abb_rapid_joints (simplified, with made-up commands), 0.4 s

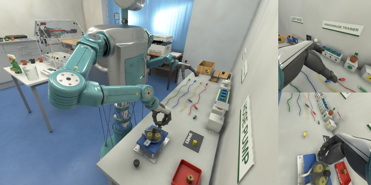R joints 73 59 -96 124 46 -44 34, 396 -163 109, 0 0 -100, 71 70 -1, 19, tips 15 29 124, 25 64 126, 7 63 125. L joints -24 23 20 144 13 -56 79, 396 343 202, 66 -40 -63, -59 -80 -11, 96, tips 15 12 123, 21 -106 124, 4 -106 125. Torso joints 390. Base. Camera 572 -658 575, -46 74 -49, 83 55 4
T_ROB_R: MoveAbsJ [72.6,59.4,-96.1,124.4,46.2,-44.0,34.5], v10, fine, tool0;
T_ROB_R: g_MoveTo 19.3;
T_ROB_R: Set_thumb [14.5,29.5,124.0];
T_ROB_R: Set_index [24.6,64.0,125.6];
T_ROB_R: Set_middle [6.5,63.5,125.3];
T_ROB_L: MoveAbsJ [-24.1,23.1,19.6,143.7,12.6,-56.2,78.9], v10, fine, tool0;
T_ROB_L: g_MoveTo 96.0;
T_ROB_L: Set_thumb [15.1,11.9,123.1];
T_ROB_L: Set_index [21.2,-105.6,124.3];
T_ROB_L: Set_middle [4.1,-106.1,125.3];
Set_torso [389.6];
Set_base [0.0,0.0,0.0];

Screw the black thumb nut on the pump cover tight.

T_ROB_R: MoveAbsJ [59.0,47.5,-85.7,131.2,20.8,-87.3,88.1], v150, fine, tool0;
T_ROB_R: g_MoveTo 4.4;
T_ROB_R: Set_thumb [18.6,43.5,120.0];
T_ROB_R: Set_index [23.1,55.9,123.5];
T_ROB_R: Set_middle [6.1,55.3,122.2];
T_ROB_L: MoveAbsJ [-24.1,23.1,19.6,143.7,12.6,-56.3,78.9], v10, fine, tool0;
Set_base [-0.1,0.0,0.0];
